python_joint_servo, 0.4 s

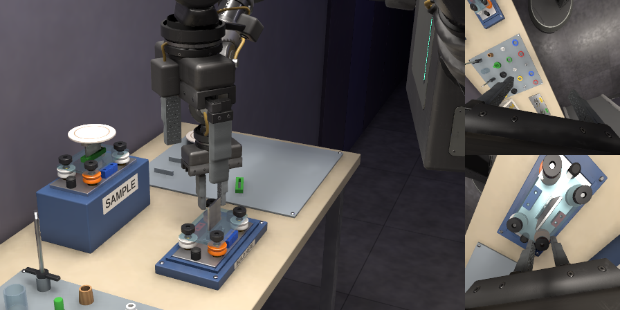R joints 93 13 -126 98 -54 -2 -130, 488 -136 74, 0 0 -100, 83 56 0, 32. L joints 147 47 -133 123 -73 32 -166, 419 360 400, 0 0 -100, -61 79 0, 110. Torso joints 897. Camera 267 1093 728, 13 -90 -41, -99 -15 1
right.servo_j([1.620, 0.228, -2.203, 1.718, -0.948, -0.036, -2.272])
right.gripper.move(0.032)
left.servo_j([2.566, 0.826, -2.319, 2.146, -1.280, 0.550, -2.900])
left.gripper.move(0.110)
torso.move(0.897)

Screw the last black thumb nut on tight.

right.servo_j([1.652, 0.203, -2.266, 1.728, -0.888, -0.018, -2.719])
right.gripper.move(0.015)
left.servo_j([2.566, 0.825, -2.319, 2.146, -1.280, 0.550, -2.898])
